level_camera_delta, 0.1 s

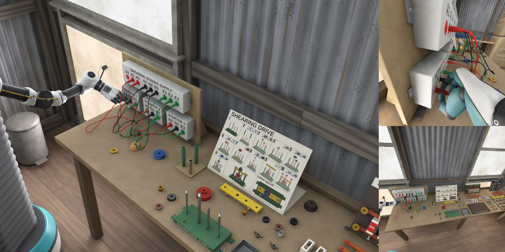R -366 1194 1869, 52 82 25, 68 -21 -71, 0, tips 16 36 106, 18 58 109, 6 45 63, -10 43 56, -22 41 51. Base. Camera 1271, 0 59 81, 100 0 0

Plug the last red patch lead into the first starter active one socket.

R493500493500500500503t502495500i500505498m500500508r500498506l501498506 B500500500
